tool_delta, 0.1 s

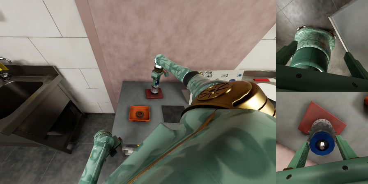R 159 535 615, 0 100 0, -65 0 -76, 63. L -151 652 119, 0 100 0, 73 0 69, 110. Base. Camera 696, 0 73 68, 100 0 0

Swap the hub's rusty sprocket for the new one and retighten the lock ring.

R500500500500500442500 L500500500 B500500500
